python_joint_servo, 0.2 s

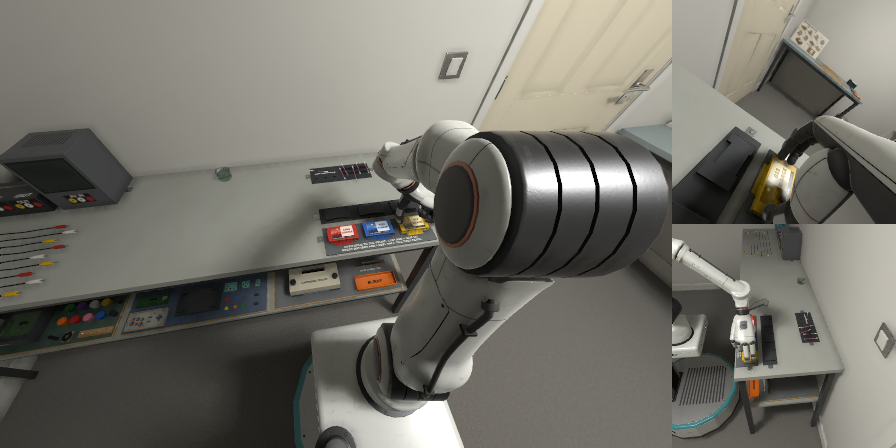R joints 10 1 126 -64 65 91, 472 -207 41, 0 -1 -100, -1 -100 1, 75, tips 20 17 177, 33 111 178, 9 115 178, -15 61 79, -31 60 72. Torso joints 376. Base. Camera 15 144 637, 62 -10 -78, -16 -99 0
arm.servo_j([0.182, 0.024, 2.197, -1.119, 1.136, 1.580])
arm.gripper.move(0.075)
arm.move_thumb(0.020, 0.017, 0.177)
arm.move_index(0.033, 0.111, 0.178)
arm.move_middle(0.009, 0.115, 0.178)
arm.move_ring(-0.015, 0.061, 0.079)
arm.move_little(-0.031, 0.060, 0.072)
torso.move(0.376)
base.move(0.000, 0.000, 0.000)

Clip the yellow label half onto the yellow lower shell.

arm.servo_j([0.184, 0.043, 2.209, -1.121, 1.109, 1.608])
arm.gripper.move(0.060)
arm.move_thumb(0.022, 0.031, 0.176)
arm.move_index(0.033, 0.105, 0.177)
arm.move_middle(0.009, 0.107, 0.177)
arm.move_ring(-0.015, 0.062, 0.079)
